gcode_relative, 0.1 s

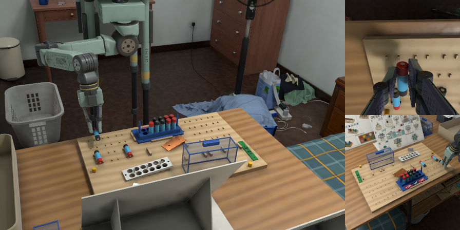R 682 -228 76, 25 3 -97, -4 100 2, 17. Base. Camera 1818 -359 833, -79 31 -53, 34 94 4

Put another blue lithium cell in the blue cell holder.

G91 G1 X-2.7 Y13.3 Z9.4 A4.4 B2.5 C-4.3 S12.4
